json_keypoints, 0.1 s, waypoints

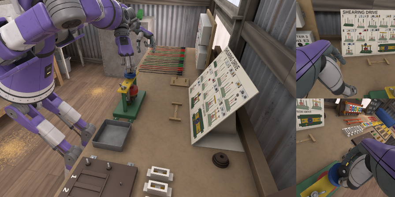R 473 3 196, -1 1 -100, 42 -91 -1, 26, tips 13 26 124, 24 68 125, 6 66 125, -10 40 59. L 511 207 211, 10 -56 -82, -98 -18 0, 41, tips 15 -8 124, 15 -85 125, 7 -44 74, -10 -40 66. Base. Camera 694 -680 529, -16 80 -58, 98 19 0
{"right": {"points": [474.0, 1.5, 315.6, 463.0, 23.6, 196.0, 482.5, -18.1, 195.3], "thumb": [13.1, 25.8, 124.2], "index": [23.8, 67.6, 125.0], "middle": [6.2, 66.1, 124.6], "ring": [-9.8, 40.3, 58.9]}, "left": {"points": [499.1, 274.4, 309.7, 481.0, 201.4, 211.3, 541.0, 212.1, 211.3], "thumb": [15.0, -8.4, 124.4], "index": [15.1, -85.0, 125.5], "middle": [6.6, -43.6, 74.2], "ring": [-9.8, -40.2, 66.0]}, "base": [0.0, 0.0, 0.000]}

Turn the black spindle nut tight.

{"right": {"points": [474.8, 0.0, 316.0, 468.2, 23.0, 196.3, 478.9, -21.4, 195.8], "thumb": [13.3, 25.9, 124.2], "index": [22.8, 68.9, 124.9], "middle": [6.2, 67.4, 124.4], "ring": [-9.8, 40.3, 58.7]}, "left": {"points": [499.9, 274.6, 309.9, 481.4, 201.5, 211.6, 542.1, 212.3, 211.5], "thumb": [15.0, -8.5, 124.4], "index": [15.2, -85.6, 125.5], "middle": [6.6, -43.7, 73.6], "ring": [-9.8, -40.2, 66.1]}, "base": [0.1, 0.2, 0.000]}
